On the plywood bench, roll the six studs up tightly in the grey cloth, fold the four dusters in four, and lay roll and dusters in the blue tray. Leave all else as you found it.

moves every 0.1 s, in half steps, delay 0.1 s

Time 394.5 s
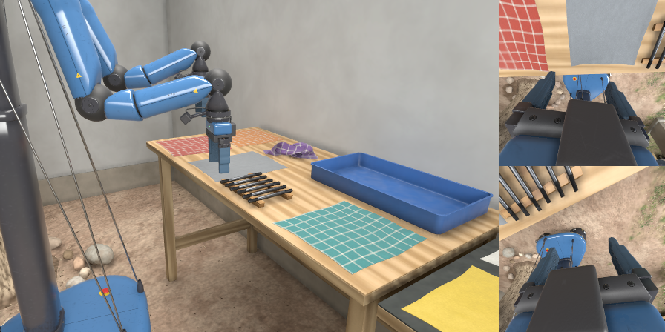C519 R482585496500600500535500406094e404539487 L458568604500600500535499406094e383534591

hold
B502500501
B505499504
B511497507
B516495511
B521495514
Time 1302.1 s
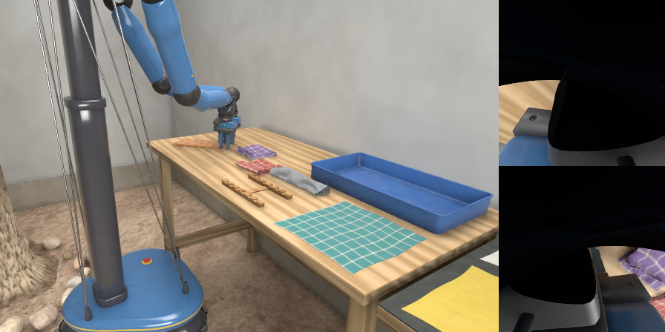C519 R475619659495600504598506480022e447545584 L479619682494600500402494520021e410545654

R489506500 L494500501501500502500
R489506500502500504495 L494500501
R487506501 L495500502
R489506500499500503496 L495502502501500502494
R489506500499500503500
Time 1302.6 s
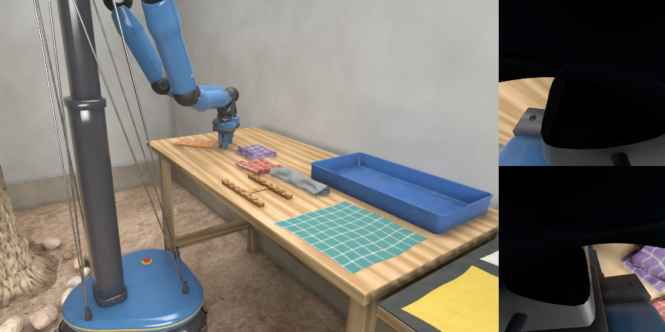C519 R473619659493600505598508480012e446545584 L478619682493600500402493520011e409545654

R491506500501500502494 L496500502500500500495
R489506500501500502494 L492500501500500500495
R489506500 L492502501
L496502502
hold
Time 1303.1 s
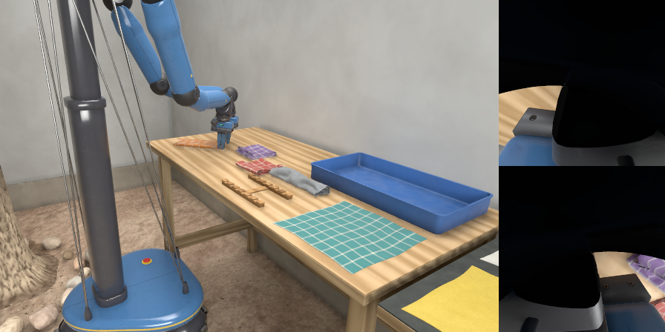C519 R471619660492600505598508481006e446545584 L476619683492600501402492520006e408546654

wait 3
R497500499499500498500 L498496501499500498500
R497494499498500496500 L498488501498500496500
R499484498499500494500 L501482502499500492500
R499476498499500492500 L500476500499500492500
R499474498499500492500 L499474498499500492500
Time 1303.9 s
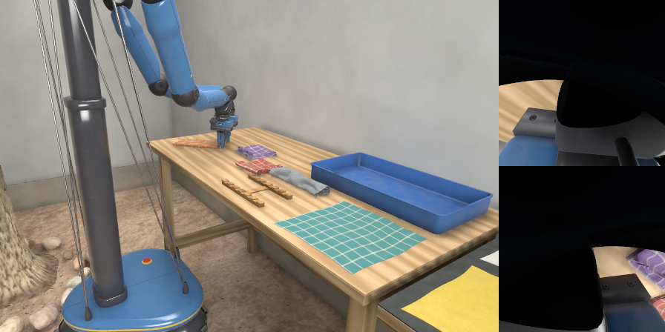C519 R471617659495600504598506480006e445546584 L476617683495600500402496520006e405547654

R499472498498500490500 L500472500498500490500
R499472498498500490500 L498472501498500490500
R499472498497500493500 L498472501499498492500
R498470501497498493500 L498470501499498492500
R497468499498498490500 L496468502498498490500
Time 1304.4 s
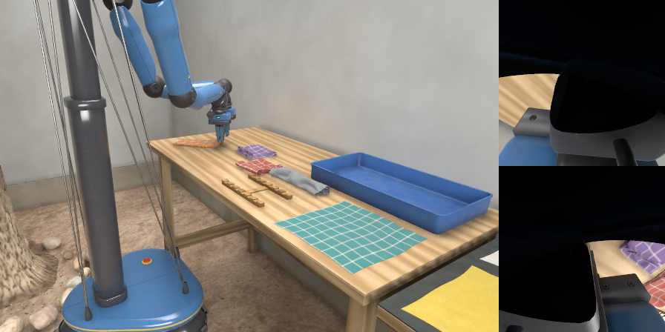C519 R471610659503600503598497480006e443547582 L476609683504600498402504520006e400549652

R495464498497498488500 L494464501498496490490
R496462500497496488500 L492462501498496490500
R496462500498496490500 L492462501498496490500
R495462498498496490500 L492462501497496488500
R496460500498496490500 L492460501499494487500
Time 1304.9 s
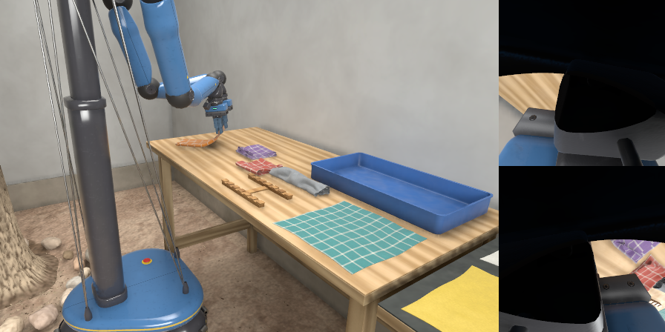C519 R470600659513599501598487483006e441547582 L474599683513599496402514516005e395550651

R497460499497494488500 L492460501500494489500
R497460499497494488500 L492460501498494490500
R497462499498494490500 L492460501498494490500
R497462499498494490500 L492462501500494489500
R497462499500494489490 L494464501500494489500
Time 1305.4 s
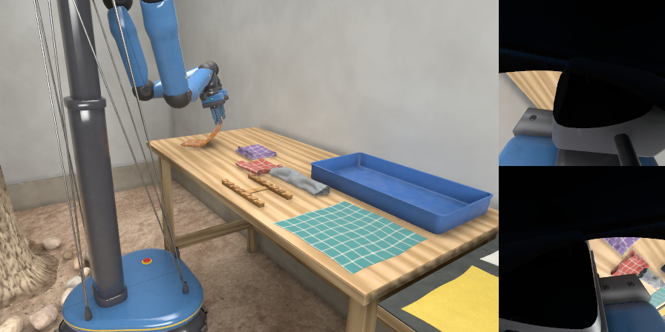C519 R469589659523597500597477489006e439547582 L472588683524597496404524511005e390551649

R499464498500494489500 L496464500500494489500
R501466497499494492500 L496464502499492492500
R504466498499494492500 L497466503499492492500
R507466501498492490500 L501468502500492491500
R512466501498492490500 L503466503500490491500
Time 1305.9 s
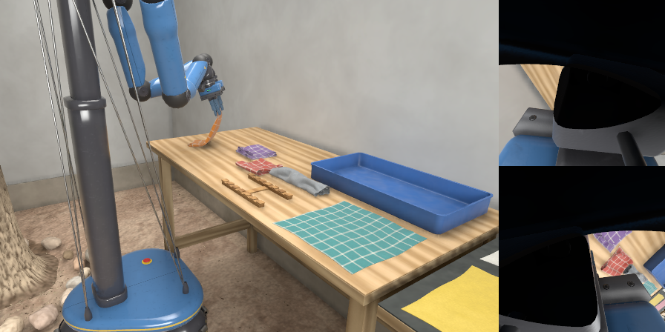C519 R469579659532595502595468494005e437547583 L470578683533594496406533505005e387552648

R514464503500492491500 L506464504500490489500
R519464503500490489500 L510464507500490489500
R521464504500488489500 L511464506500490491500
R524466505500488491500 L514464507500488491500
R527466506500490491500 L517464508500486491500
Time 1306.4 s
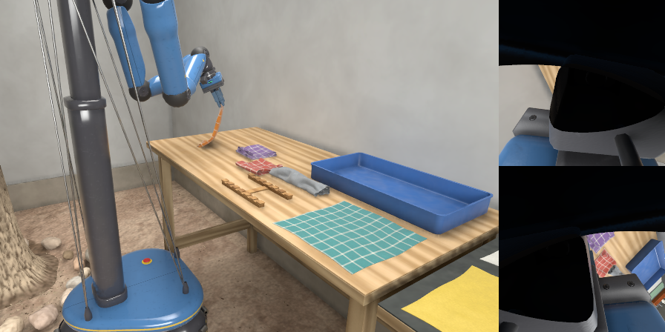C519 R474569660540591505591460503005e438546585 L472568684541591500409541496005e387552649

R527466506500488489500 L517464508502486490500
R527466508500488489500 L517466510502488490500
R529468507500488491500 L517468510500488491500
R530470509499488494500 L519470509501486493500
R530474509499488494500 L519472509501486493500
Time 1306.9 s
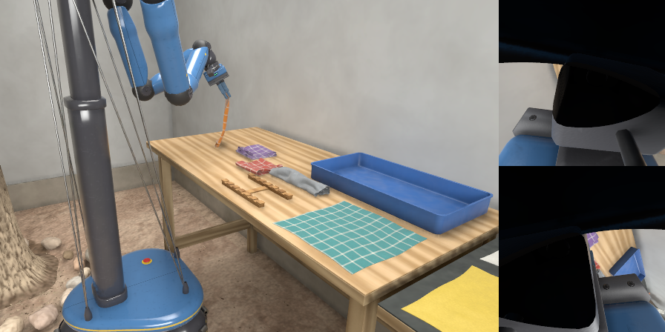C519 R481560662547588511587452513005e439545587 L477559686548587505414549486005e390551650

R530476509501488493500 L518474512501486493500
R528478509501488493500 L517478510502488495500
R526482508500488496500 L515482509503488497500
R524486509499488498500 L513486510501488497500
R522490510499490498500 L513490510501488497500
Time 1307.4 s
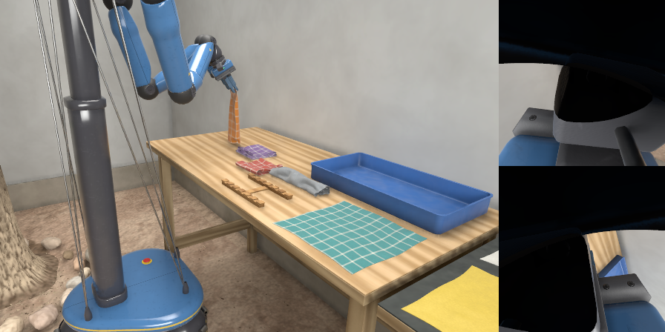C519 R489553665550585517582447522005e442544589 L481553688552585512419553477005e394550651

R522494510501490497500 L512494512502490499500
R519496509499490498500 L511496510500490500500
R519496509500490500500 L511496510500488500500
R520496511500490500500 L511496510500488500500
R520498511500490500500 L511496510500490500500
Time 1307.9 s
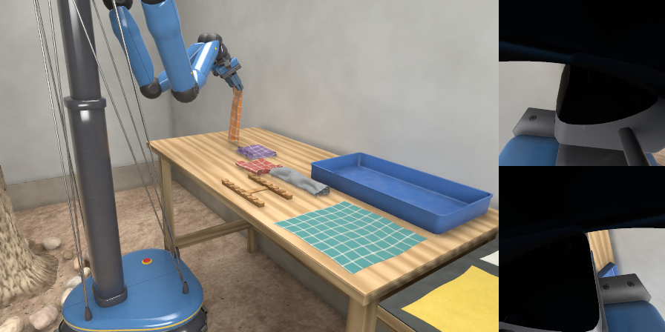C519 R494551668549584522579447530005e445543590 L485551691551584517422554469004e397549653

R520498511500490500500 L512496512503490501500
R520498511499492498500 L512496512503490501500
R520498511499492498500 L509498511500490500500
R520498511500490500500 L509498511500490500500
R519498509498490501500 L511498510500490500500
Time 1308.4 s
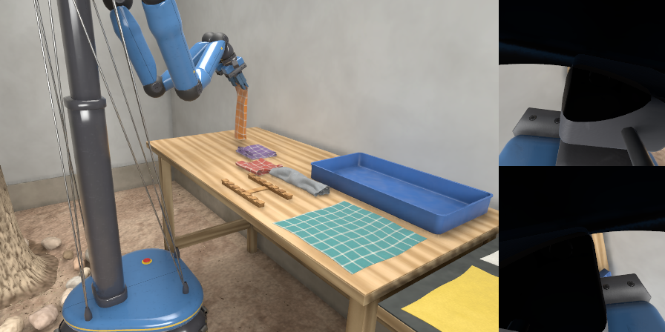C519 R499550672547584527576446537005e448542592 L488550693549584522425554462004e401548654

R517498508498492501500 L508498509500490500500
R517498508500494500500 L507498510502492499500
R514500507499494498500 L506498508502492499500
R511500506499494498500 L505498507501492502500
R509500505 L505500507501494502500
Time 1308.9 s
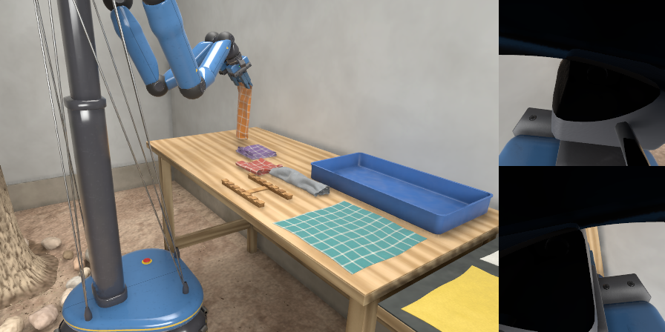C519 R504550675544584530573447543005e450540594 L491549695548584526428554456004e404547654

R508500503500498500500 L503500507
R505500502 L500500504500498500500
hold
hold
hold
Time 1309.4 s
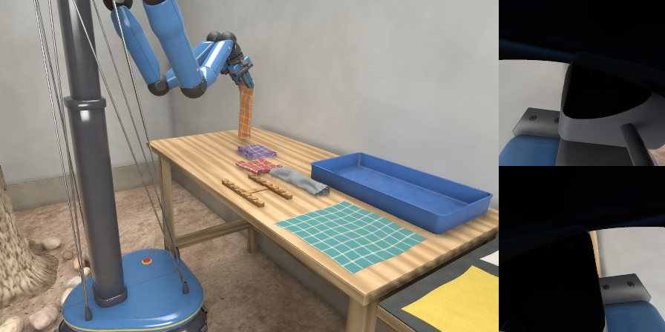C519 R505550676544584531572446544005e451540594 L492549696547584527429554454004e405547655

hold
hold
hold
hold
hold
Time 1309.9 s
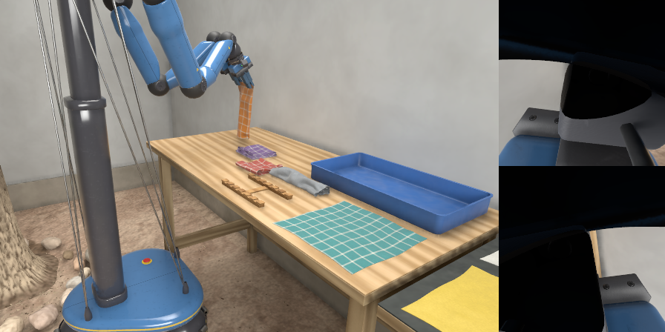C519 R505550676544584531572446544005e451540594 L492549696547584527429554454004e405547655

hold
hold
hold
hold
hold
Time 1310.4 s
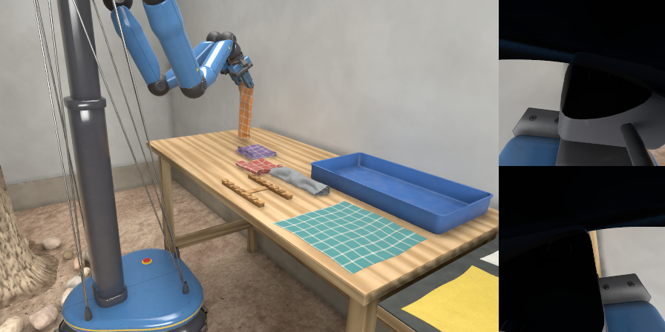C519 R505550676544584531572446544005e451540594 L492549696547584527429554454004e405547655

hold
hold
hold
hold
R501506497 L498508501
R498514496 L496514500
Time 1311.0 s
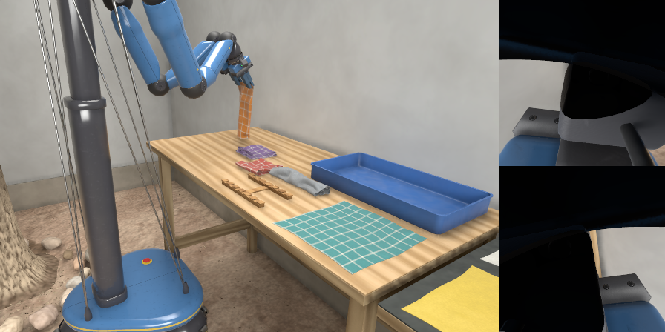C519 R505550676544584531572446544005e451540594 L492549696547584527429554454004e405547655

R496518495 L493518499
R493520494 L492520497
R492522492 L490520498
R492522492 L488520497
R489518490 L486518493
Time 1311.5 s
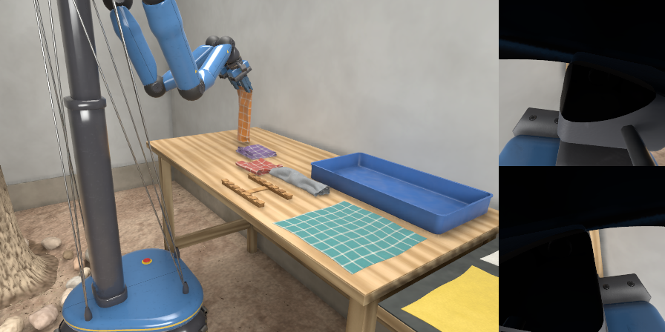C519 R504555675544584531572446544005e450541592 L490554695547584527429554454004e402548653

R484516488 L483516492
R480514485 L478514490
R478512484 L475512487
R475512483 L474512485
R475514483 L474514485
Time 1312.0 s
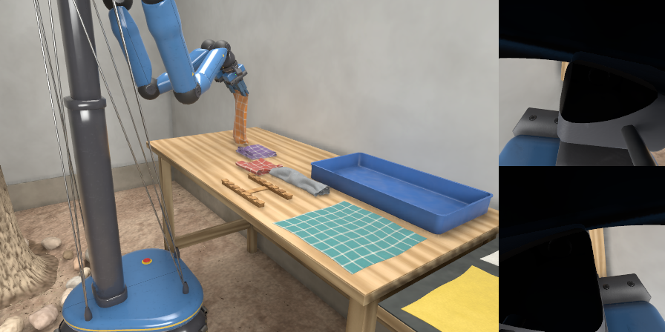C519 R499558672544584531572446544005e447544587 L485558692547584527429554454004e396550650

R477518482 L474516485
R478518484 L475518487
R478520484498500501500 L475520487
R475524483 L474524485499498503500
R475526483499500503500 L474526485
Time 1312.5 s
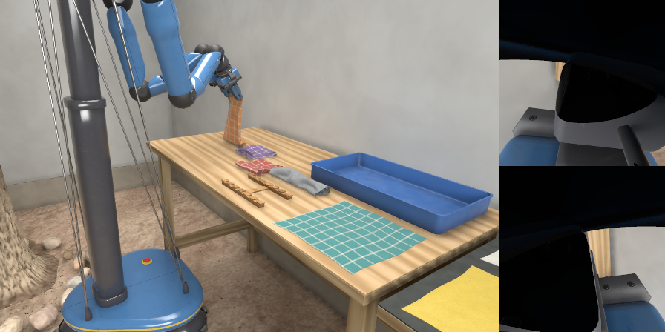C519 R492563667544585531572447545005e443547582 L479563688547584527429554454004e387552647

R475526483499500503500 L472526486499500503500
R474528481497500503500 L471528484500500504500
R474530481 L471528484500500504500
R474530481496500502500 L474530485499500503500
R474530481497500503500 L473530483497500503500
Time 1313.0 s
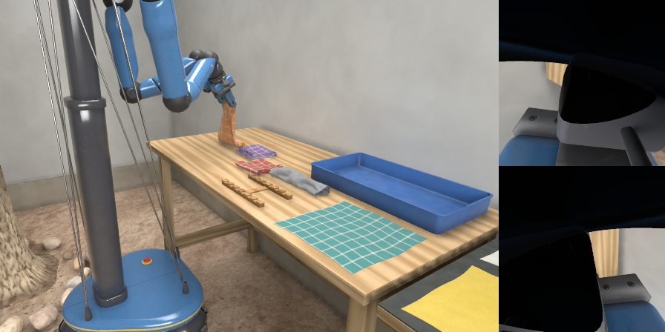C519 R485570663542586530573449546005e439550575 L472570683545586526428551454004e379553643

R475530483497500503500 L471530484
R475530483497500503500 L472530486500498504500
R475530483497500503500 L474530485498498505500
R475530483497500503500 L475530487497500503500
R478530484497500503500 L477530486497500503500
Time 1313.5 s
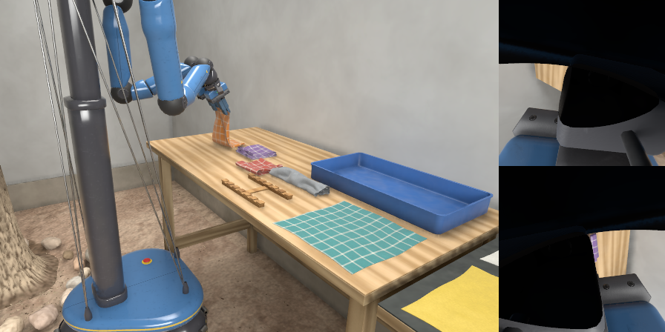C519 R478578659539588528574452547005e437551569 L465578679542588524427548452004e370553640

R478528485497500503500 L477528486498500505500
R480526485497500503500 L478526490
R481524486497500503500 L480524489499500503500
R484524488497502503500 L483522490499500503500
R486522489497502503500 L483520492500500504500
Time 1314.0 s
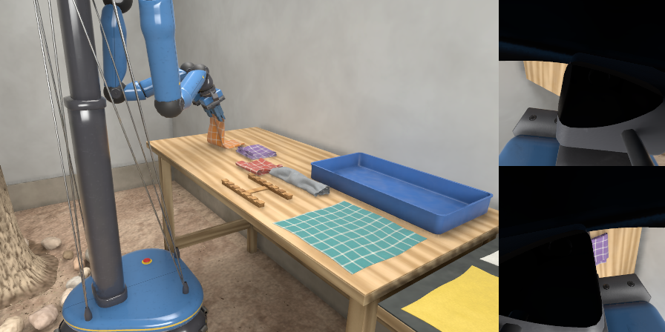C519 R473585655536589526576455548005e435552564 L460584675540589522425545452004e364553638

R488518492 L486518493
R490514493 L489516496499500503500
R495508493498500501500
R498504496 L497504499
hold
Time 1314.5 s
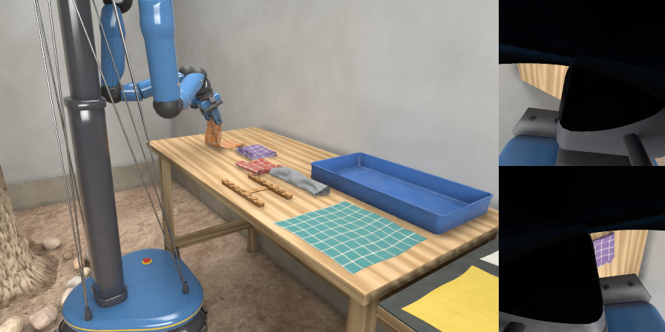C519 R470588654535590525576457548005e434552562 L457588674538590521424544451004e361552637

hold
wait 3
R505504502498500501500 L502504504499498503500
R509508505499500503500 L508508508
R515510509497500503500 L512510512499500503500
R518514512497500503500 L515514515498500505500
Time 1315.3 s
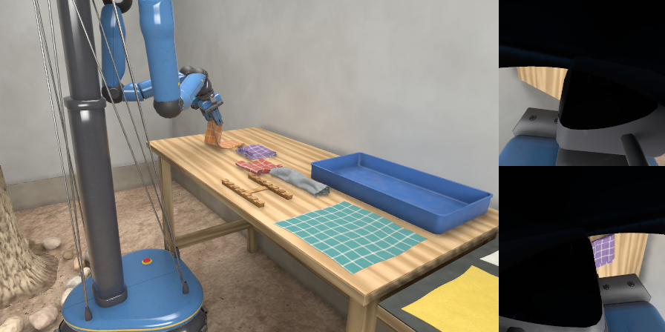C519 R471589654534590525577458548005e435552563 L458589675537590521424543451004e362553637

R519516514498500505500 L518516516498500505500
R520518515496500506500 L519518518498500505500
R520518515495500504500 L519518518498500505500
R519520514497500503500 L518518516498500505500
R519520514497500503500 L517518514498500505500
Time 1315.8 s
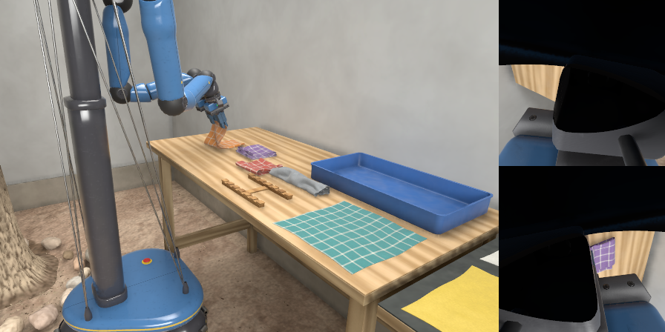C519 R476594659530593523578462549005e437551569 L463593679534592519422538450004e370553640

R519520514496500506500 L517520514498500505500
R517520514496500506500 L517522514498500505500
R516522512497500503500 L517522514495500504500
R516524512497500503500 L517522514495500504500
R516524512496500506500 L515522515498500505500
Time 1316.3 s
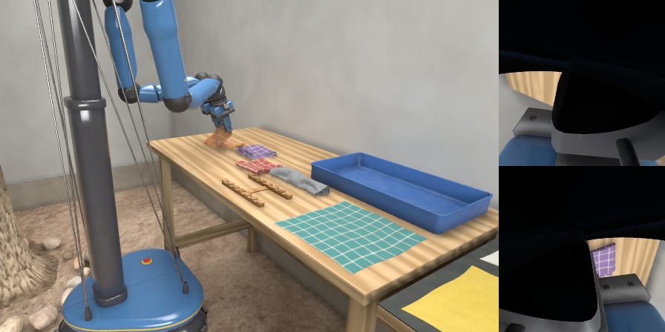C519 R481599662527594520580467550005e440549575 L468599683530594516421533449004e378553643

R516522512496500506500 L515522515498500505500
R516524512498500505500 L516522512498498505500
R518524512498500505500 L516522512498498505500
R518524512496500506500 L516524512496500506500
R516524512496498506500 L515524513496498506500
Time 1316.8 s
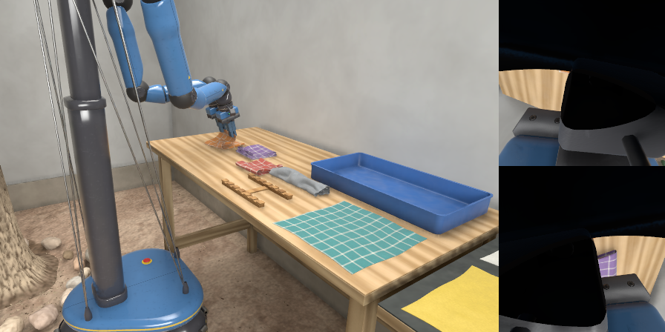C519 R486606666522596517581472551005e444547582 L473605686525596513419528448004e385552646

R516524512496498506500 L515522513496498506500
R516522511496498506500 L514520511
R512518508 L510518509497498503500
R509516505497500503500 L509516505
R506516504 L507514506499500503500
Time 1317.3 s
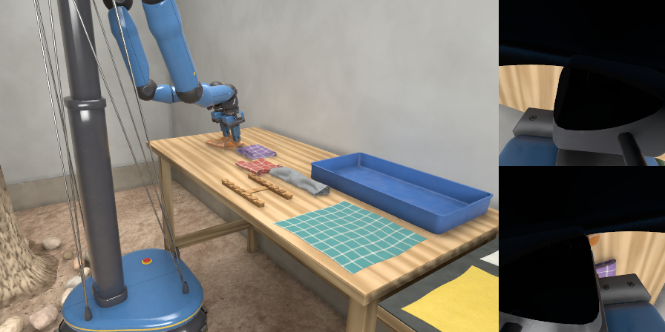C519 R490612670517597515581478554005e449543589 L477612690520598510419522446004e393551650

R506514504 L507512506
R506510504 L504510505
R505508502498500501500 L503508501
R503506501 L503504501
L501502502
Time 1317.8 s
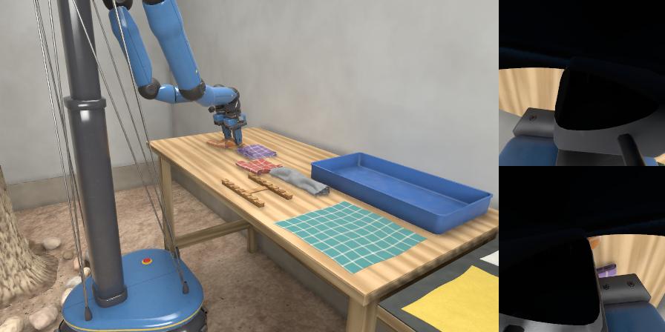C519 R492616671516598513582480554005e451541592 L479615691519598509418521446004e396550651

hold
hold
hold
R500502500 L498502501
R498502501 L499504503
R499502503 L497504503
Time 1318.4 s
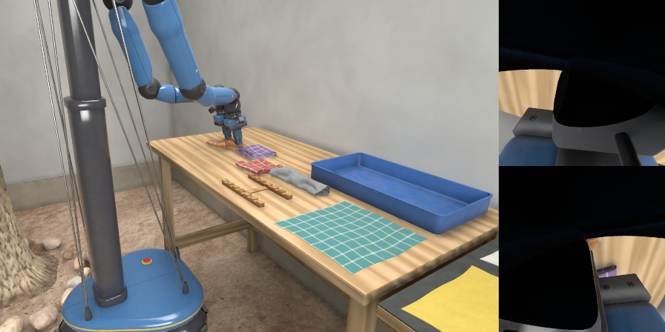C519 R492616671515598513582480554005e451541592 L479616691519598509418521446004e396550651

R499504503500500500510 L497504503501500502510
R501502502500500500503 L499502503501500502503
R503500501500500500514 L503500503500500500514
R506498504 L509498505
R510498507500500500517 L510498507500500500526
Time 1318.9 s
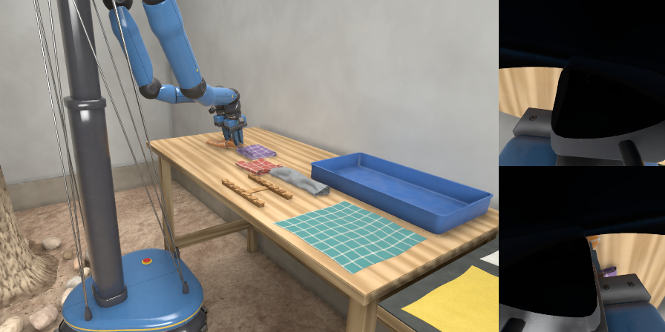C519 R492617672516598513582480554015e451540593 L479617692518598509418520446006e396550652

R510498507 L510498507
R510496507500500500513 L509498505500500500513
R510496507 L511496504
R507496506 L509496505
R505494502 L506494504
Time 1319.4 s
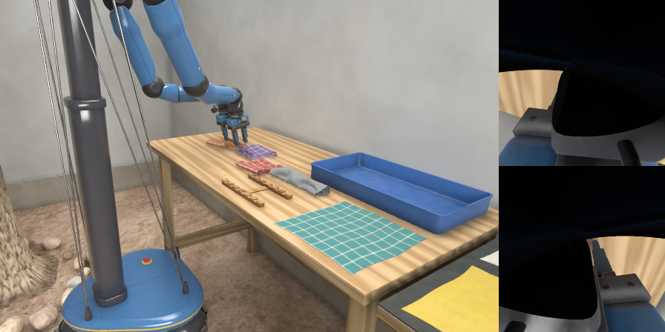C519 R495616674515598513582480554038e453538596 L482616694518598510418520446037e399549653

R505492502 L503492501
R503488501 L503486501
R501482502 L503482501
R503480501 L503478501
R503478501 L503478501
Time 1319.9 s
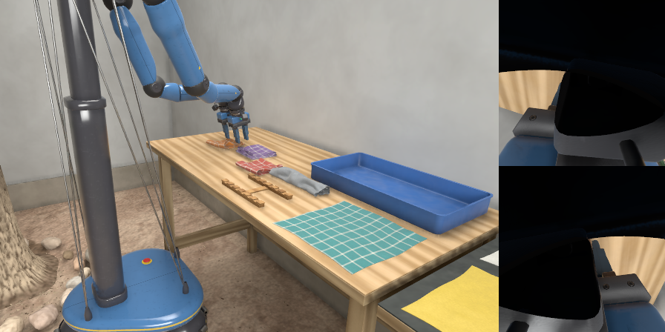C519 R496613674516598513582480554038e453538596 L483613694518598510418520446037e400548654

R503478501 L501478502
R501480502 L501478502
R501484502 L500482500
R500488500 L500486500
R500492500 L500492500
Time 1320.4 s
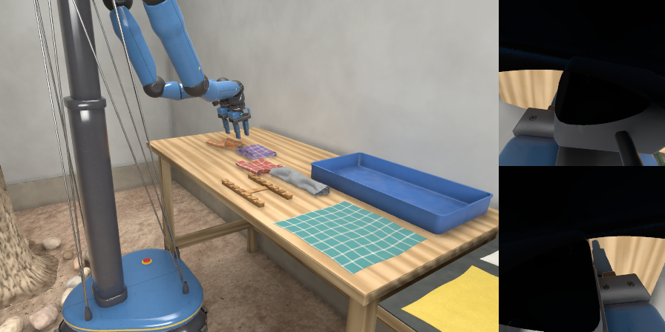C519 R497608674516598513582480554038e453538596 L483607694518598510418521446037e400548654

hold
hold
hold
R499492498 L497492499
R496482495 L496482495
R490474493502500499500 L493474494501500497500
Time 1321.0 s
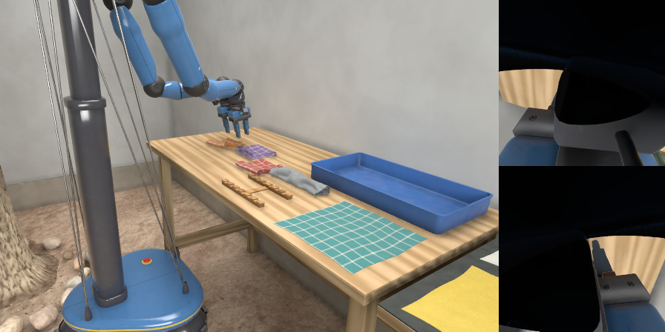C519 R497607674516598513582480554038e453538595 L483606694518598509418520446037e400548654

R488470492 L488470492
R487466490501500497500 L485466491501500497500
R485466491 L485466491
R484470489501500497500 L484470489502498499500
R484474489 L484474489
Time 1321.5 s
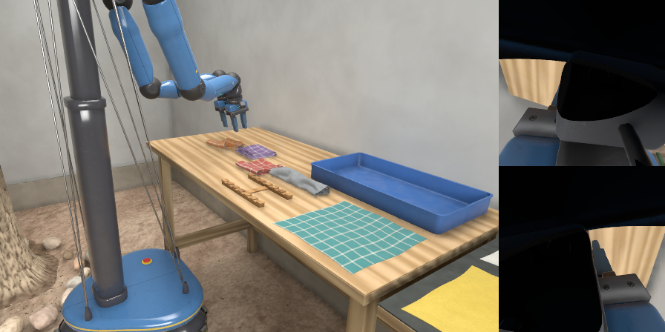C519 R493598672517598514582478553038e450541591 L480598692520597510419523446037e396550652

R484478483 L481478486501500497500
R485480476501500497500 L479480483
R484482463 L475482478
R483482455 L471482473502500499500
R485484445 L467482471
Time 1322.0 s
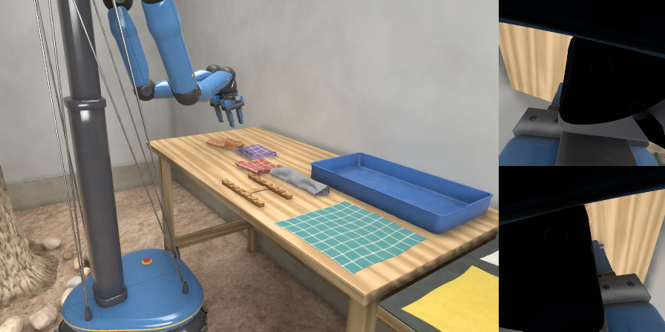C519 R489592666519597515581476553038e446545584 L474592688522597512419524446037e390551649

R485484437501500497500 L466484467502502499500
R485484430 L465486465
R485486426 L462486462502500499497
R488488422499502498500 L462484462501500497497
R487488421499502498497 L461486460
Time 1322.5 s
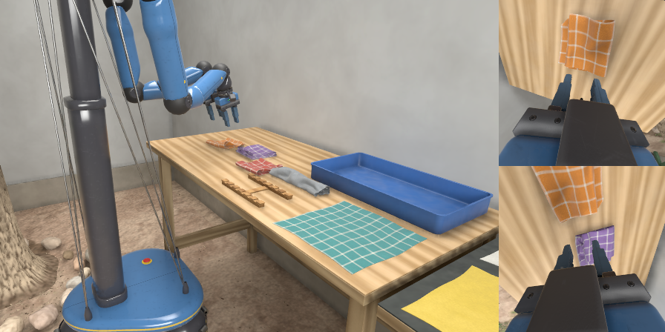C519 R485588651520597516581474553038e440551569 L466587680523596513419526447037e380553643

R487488421499500498500 L461488460500500500500
R490490422499500498500 L463488461502500499500
R490492423499502498500 L467490464
R490492428 L468492466
R491492434 L469492470500502500500
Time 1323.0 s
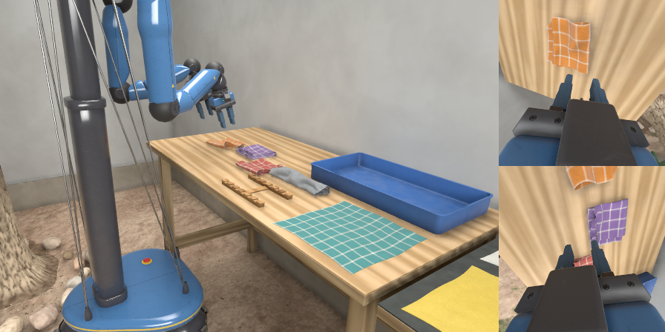C519 R482585626522596516581472552035e432553551 L454584668524596514420528448034e367553639

R493494440499500498500 L472494471
R495496448 L476496476502500499500
R495498459 L483498481
R497500477 L491500489
L497500497
